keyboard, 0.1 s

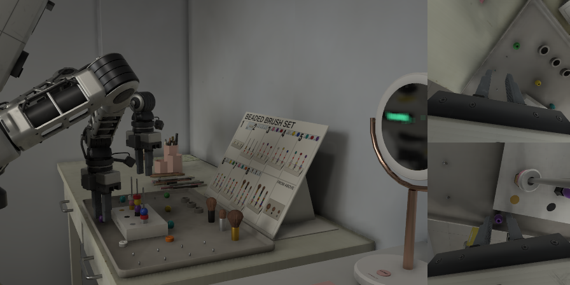R -293 372 1144, 0 100 0, 75 0 -66, 29. L -212 301 1351, 0 100 0, 75 0 -66, 29. Base. Camera 1147, 0 16 99, 100 0 0

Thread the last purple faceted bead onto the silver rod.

-
